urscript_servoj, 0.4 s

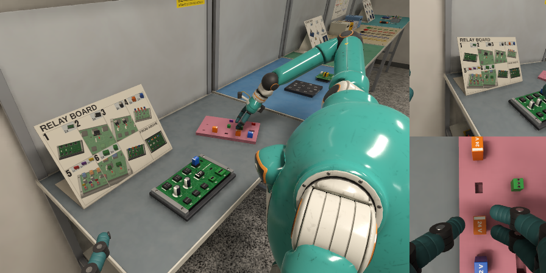R joints 41 110 -53 129 74 -37 126, 395 -394 78, 46 10 -88, 21 -98 0, 25, tips 0 -21 146, 12 20 147, -12 20 147. L joints 7 46 63 107 -65 86 -123, 349 479 326, 76 -64 -7, -64 -77 6, 126, tips 0 75 145, 12 -74 147, -12 -74 147. Torso joints 480. Base. Camera 61 555 664, 40 -74 -55, -88 -47 -1
servoj([0.7085, 1.9130, -0.9244, 2.2482, 1.2975, -0.6471, 2.1973]) # right
rq_move(205) # right
set_thumb([0.000, -0.021, 0.146]) # right
set_index([0.012, 0.020, 0.147]) # right
set_middle([-0.012, 0.020, 0.147]) # right
servoj([0.1151, 0.8079, 1.1030, 1.8611, -1.1405, 1.4983, -2.1518]) # left
rq_move(0) # left
set_thumb([0.000, 0.075, 0.145]) # left
set_index([0.012, -0.074, 0.147]) # left
set_middle([-0.012, -0.074, 0.147]) # left
set_torso([0.480])
set_base([0.000, 0.000, 0.0000])

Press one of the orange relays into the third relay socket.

servoj([0.6904, 1.8989, -0.9362, 2.2462, 1.2371, -0.6352, 2.2437]) # right
set_thumb([0.000, -0.022, 0.146]) # right
set_middle([-0.012, 0.021, 0.147]) # right
set_base([0.000, 0.000, -0.0001])
